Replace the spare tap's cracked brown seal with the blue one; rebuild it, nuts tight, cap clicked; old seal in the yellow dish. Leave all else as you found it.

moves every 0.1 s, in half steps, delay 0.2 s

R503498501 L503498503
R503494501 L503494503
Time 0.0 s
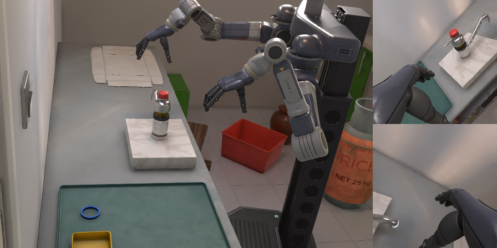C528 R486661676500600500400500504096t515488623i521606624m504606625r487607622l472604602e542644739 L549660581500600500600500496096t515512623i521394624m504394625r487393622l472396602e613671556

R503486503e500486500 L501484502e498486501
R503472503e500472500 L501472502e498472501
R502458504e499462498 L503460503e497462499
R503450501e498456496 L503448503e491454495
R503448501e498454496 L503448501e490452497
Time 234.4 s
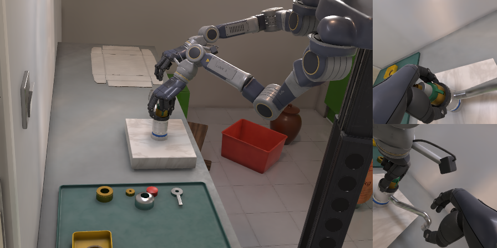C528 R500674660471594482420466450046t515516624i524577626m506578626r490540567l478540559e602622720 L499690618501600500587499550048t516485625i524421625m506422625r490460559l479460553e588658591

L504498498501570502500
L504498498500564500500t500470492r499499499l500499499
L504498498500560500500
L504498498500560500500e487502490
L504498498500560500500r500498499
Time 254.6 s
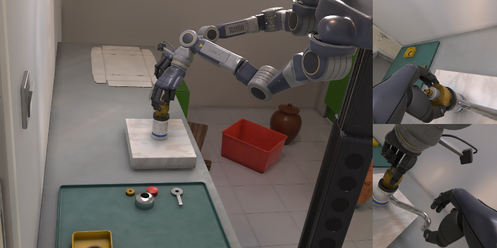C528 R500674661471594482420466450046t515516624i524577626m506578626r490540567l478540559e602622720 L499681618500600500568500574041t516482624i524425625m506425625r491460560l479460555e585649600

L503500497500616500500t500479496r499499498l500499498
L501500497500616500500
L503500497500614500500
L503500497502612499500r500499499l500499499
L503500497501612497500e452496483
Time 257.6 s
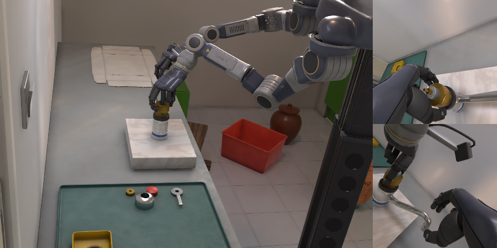C528 R500674661471594482420466450046t515516624i524577626m506578626r490540567l478540559e602622720 L499681618500600500569500572052t515487624i524420625m507420625r490460566l479460559e586651598

L503496497500474500500t501501500i500505500m500499500
L505498496500506500500t501500500i499501500m499502499
L504498498500534500500t501492499i499503499m499505498r500500499l500500499
L504500498502562499500t501483497i499506499m500508498r500500497l500500498
L504500498502592499500t500478496i499510498m500510498l500500497
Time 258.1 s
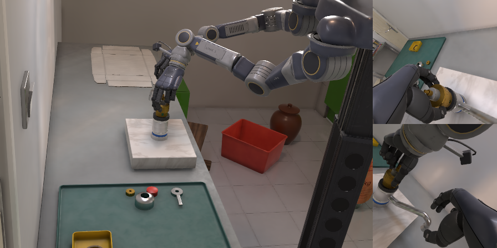C528 R500674661471594482420466450046t515516624i524577626m506578626r490540567l478540559e602622720 L499681618500600500551500586044t516484624i524425625m506425625r490460566l479461560e580643602

L504500498500612500500r500500497e556570458
L503500497500618500500i499511498m500511497r500500497l501499497
L503500497500616500500t499481496
L503500497500614500500r500500497l501499498
L503500497502612499500l500500498
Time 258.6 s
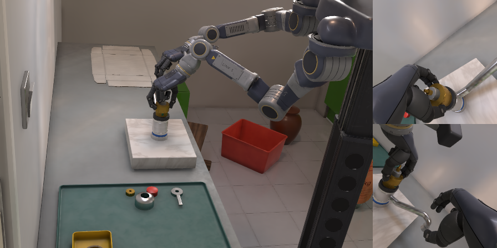C528 R500674660471594482420466450046t515516624i524577626m506578626r490540567l478540559e602622720 L499681618501600500599500516042t516482624i524425625m506425625r491460561l479461555e591658594

L503500497502612499500r499500497l500500498
L503500497502614499500
L502500495502616499500r500499498l500499498e425474492
L502500495501616497500
L501500497501618497500
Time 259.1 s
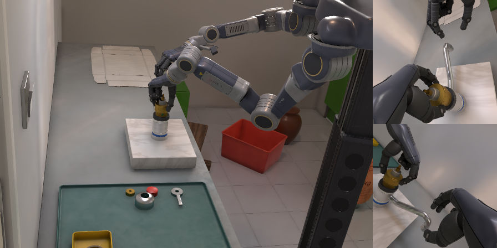C528 R500674661471594482420466450046t515516624i524577626m506578626r490540567l478540559e602622720 L499681618500600499563500422042t515482624i524425625m506425625r490460558l479460553e584662584

L500498496501612497500r499499499l500499499
L501498493502590499500
L502498495502562499500t499487498i499506499m500507499r500499500
L502498495500530500500t500497500i500502500m500502500r501500500l500501500
L502498495500500500500t500501500i500499500m500499500r501501501
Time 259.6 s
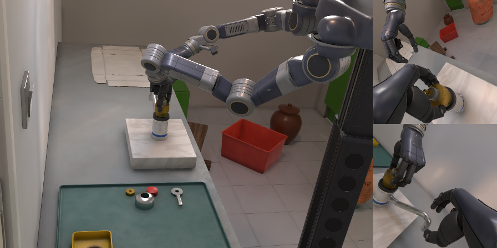C528 R500674661471594482420466450046t515516624i524577626m506578626r490540567l478540559e602622720 L499681618500600500473500404042t515482624i524425625m506425625r490458556l478458551e561651581

L500498496499470498500t500502500i500498500m500498500e520512511
L501498497499442498500t500504500i500497500m500497500
L504500498500414500500i500497500
L504500498500394500500
L504500498500384500500r500500502l501500501e591544512
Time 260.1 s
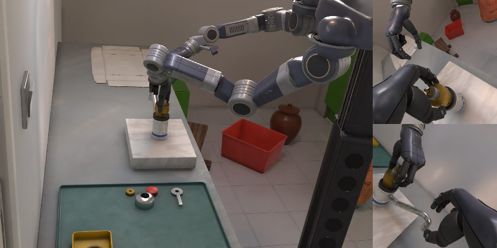C528 R500674661471594482420466450046t515516624i524577626m506578626r490540567l478540559e602622720 L499681618500600500505500400050t515486624i524421625m507421626r491459557l478459551e568655583

L504498498500384500500m500499500r499500504l501501505
L504498498498386501500r499501503l500501504
L502500499498388501500r499500505
L500500500500388500500t500499500r500500504l500500502e543492530
L500498500500388500500
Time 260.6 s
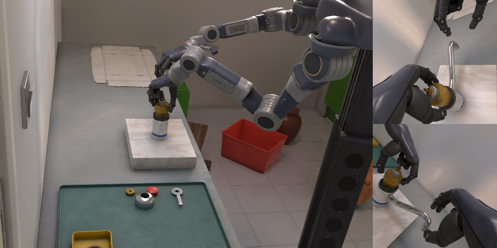C528 R500674661471594482420466450046t515516624i524577626m506578626r490540567l478540559e602622720 L499681617501600500585499448052t515487624i524420625m507420626r490460561l478460555e586663585

L503498501498386501500r500500502l500500502
L503498501498384501500r500500502l500500502
L502498499497382499500
L502498499497386499500t500496500i500504500m500505500l501500502
L499496498498408501500t500495500i500505500
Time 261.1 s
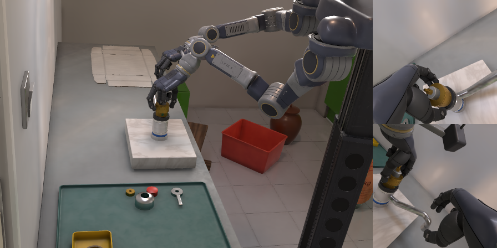C528 R500674661471594482420466450046t515516624i524577626m506578626r490540567l478540559e602622720 L499682618500600501587499549052t515487624i524420625m507420626r490460566l478461558e591656595

L501496497498434501500t500495500i500505500m500506500
L503496497498464501500t500499500i500505500m500500499
L503496497500488500500t501496499i499502499m500502499
Lt502488498i499505499m500506498r500500497l500500498
Lt503479496i498509498m499510498
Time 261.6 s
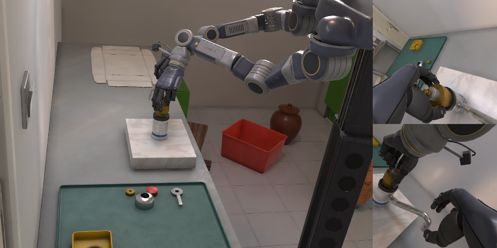C528 R500674660471594482420466450046t515516624i524577626m506578626r490540567l478540559e602622720 L499681618500600500541500591045t514484624i524425626m507424625r490460566l479461560e578641603

L502498499500504500500t503476495i498512498m499511497r500500497l501500497
L501498497500524500500t503473493i498514497m499512496r500500497
L503498497502550499500t503472493m500513496r500500497l501500498e539536490
L503500497502580499500t502471492i499516497m500514496r500500497l500500498
L504500498500604500500r500500497l500500498
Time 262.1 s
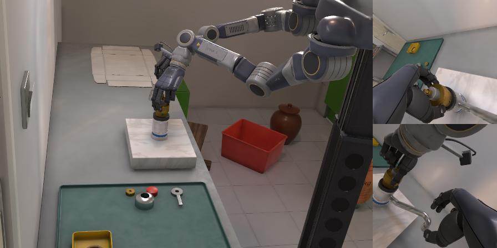C528 R500674661471594482420466450046t515516624i524577626m506578626r490540567l478540559e602622720 L499681618500600500552500585041t515482624i523425625m505426625r490460562l479461556e580643602

L504500498500616500500
L503500497500618500500r500499497l500499498
L503500497502616499500
L503500497502614499500e486524467
L503500497502612499500t501472493r499499499l500499499
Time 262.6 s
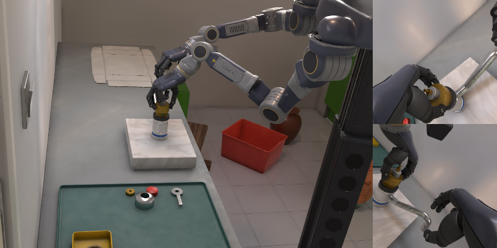C528 R500674660471594482420466450046t515516624i524577626m506578626r490540567l478540559e602622720 L499681618500600499600500503041t516481624i524425625m505426625r491460558l479460553e592659592

L503500497502612499500
L503500497502614499500
L503500497501616497500t500472493m501514496r500498499l500499499e415466494
L503500497501618497500
L503498497501618497500
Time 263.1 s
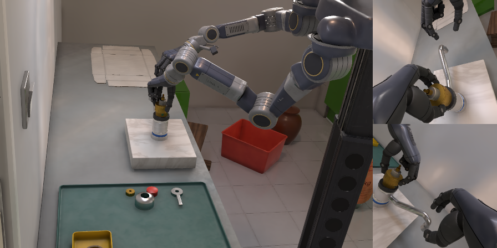C528 R500674661471594482420466450046t515516624i524577626m506578626r490540567l478540559e602622720 L499682618499600500553500415041t515481624i524425625m505426625r490458557l478459552e582661585

L502498495502600499500
L502498495502574499500t502475494i498513498m500512497
L502498495500542500500t501490498i499505499m500505499
L502498495500512500500t500501500i500499500m499500500
L502498495500482500500t500502500i500499500m500499500
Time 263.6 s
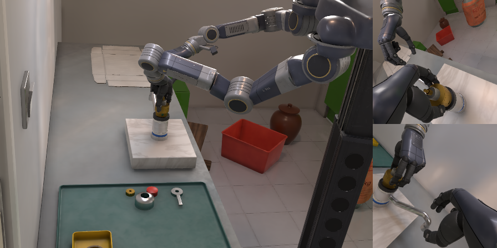C528 R500674661471594482420466450046t515516624i524577626m506578626r490540567l478540559e602622720 L499682618500600500468500405041t514481624i525425626m506425625r490457556l478458551e560649581

L503498497500456500500t500503500i500498500m500498500e536522513
L503500497500424500500t500504500i500497500m500497500
L504500498500398500500t500505500i500496500m500496500r500502504l501502502
L504500498500386500500t501503500i499498500r500501503l500501502
L504498498500384500500t501500500m500499500r500502507l500501504e587538512
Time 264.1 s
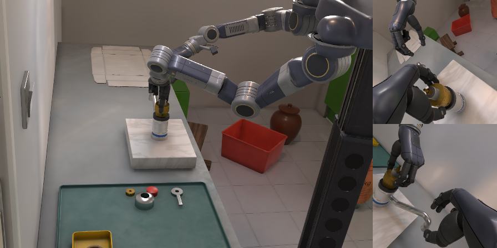C528 R500674661471594482420466450046t515516624i524577626m506578626r490540567l478540559e602622720 L499682617500600500508500400050t514486624i525421626m506421626r490457556l478458551e566653583

L502498499500386500500r500501505l500501503
L503498501498388501500r500500504l501503504
L502500499498388501500r500500502l501502503
L502500499500388500500r500500502l501500503e532482536
L501498502500386500500l500500502
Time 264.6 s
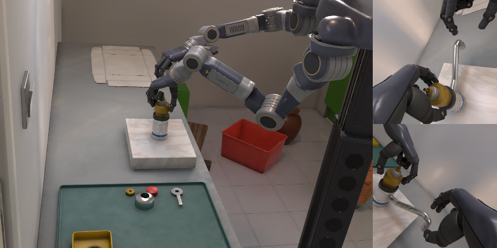C528 R500674661471594482420466450046t515516624i524577626m506578626r490540567l478540559e602622720 L499682617500600500595500468053t515487624i524420626m506419626r490459564l479462557e590663587

L501498502497384499500r500500501l500500501
L503498501497384499500l500500501
L502498499498384501500t500499500i500501500m500501500
L501496497498398501500t500491500i500509500m500510500
L501494497498422501500t500495500i500502500m500503500
